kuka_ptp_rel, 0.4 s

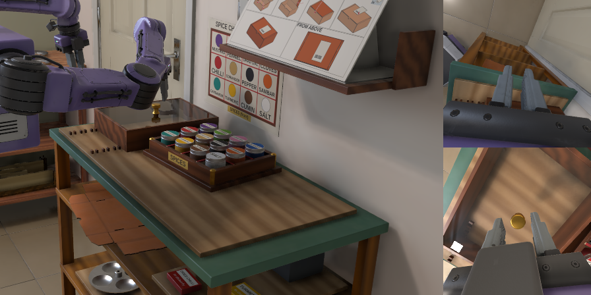R joints 79 -3 113 61 -84 -106 52, 597 100 973, 23 19 -95, 64 -77 0, 42. L joints 155 74 28 113 -56 -95 -26, 479 395 1004, 19 7 -98, 98 8 20, 18. Torso joints 728. Base. Camera -349 -1414 1466, 59 73 -35, 79 -61 5

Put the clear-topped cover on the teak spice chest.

R: PTP_REL {A1 -0.49, A2 0.11, A3 -0.38, A4 -0.02, A5 -0.57, A6 0.82, A7 -0.44}
